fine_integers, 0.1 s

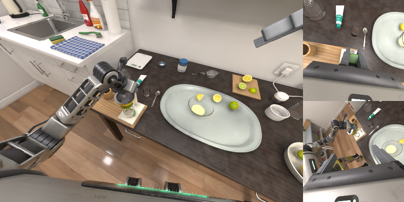R 374 -197 471, 12 73 -68, 74 -52 -42, 110. L 492 141 167, 51 -21 -83, -38 -92 0, 21. Base. Head 6 52. Camera 115 8 566, 61 7 -79, 11 -99 0
37431,-19673,47126,-21995,-9175,-5550,11000,49203,14075,16705,28468,-5696,8664,2096,0,0,0,1064,9090

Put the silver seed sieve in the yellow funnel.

37578,-19737,45843,-22134,-9506,-5708,7000,49206,14073,16735,28469,-5694,8658,4496,0,1,-3,1068,9085
